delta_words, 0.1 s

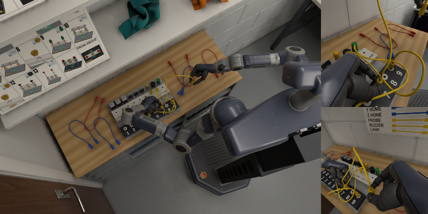R 178 1245 565, -49 69 -53, -74 0 68, 2, tips 15 35 124, 16 58 126, 6 45 63, -10 43 56, -22 42 51. L 5 1379 468, 64 76 -8, -11 -1 -99, 0, tips 19 -37 125, 16 -58 126, 7 -45 63, -10 -43 56, -22 -41 51. Base. Camera 1444, 1 95 32, 100 -1 0

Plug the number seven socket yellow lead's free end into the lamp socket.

R left 1 tipaway 0 close 1t501516494i503482493m500500500r500500500l500500500 L left 1 down 7 near 1 tipnear 1t500474488i506527487m500501501r500500500l500500500 B500500500
